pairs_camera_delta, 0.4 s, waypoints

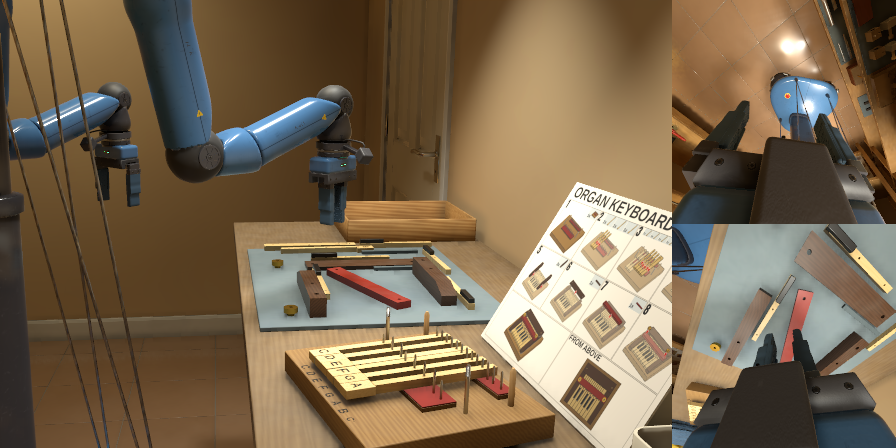R -7 -13 1487, -2 98 20, 60 -15 79, 26. L -497 -59 1697, -2 98 21, 82 14 -56, 94. Base. Camera 1300, 2 -98 -21

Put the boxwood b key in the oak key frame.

R: position x=-22 y=-30 z=+117 rotation rx=+1.1 ry=-26.0 rz=-5.6 | L: position x=+0 y=+0 z=+0 | base forward=+0 left=+0 turn_left=+0.0
